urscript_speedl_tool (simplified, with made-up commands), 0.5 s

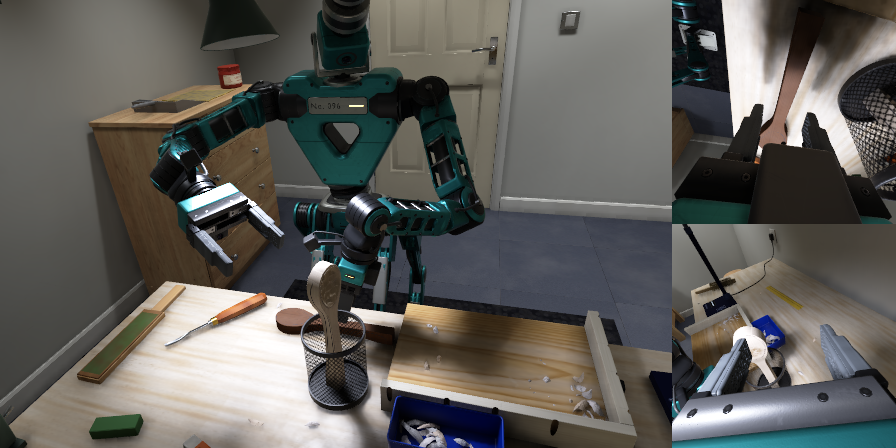R -147 320 541, 67 37 -64, -69 0 -72, 83. L -23 540 676, -25 97 4, -26 -3 -96, 49. Camera 608, -4 47 88, 100 8 0

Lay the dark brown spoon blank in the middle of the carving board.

right: speedl(in_tool([0.000, 0.000, 0.000, 0.00, 0.00, 0.00]), a=5)
right: rq_move(31)
left: speedl(in_tool([-0.025, 0.005, 0.047, 0.07, -0.03, 0.06]), a=5)
left: rq_move(99)
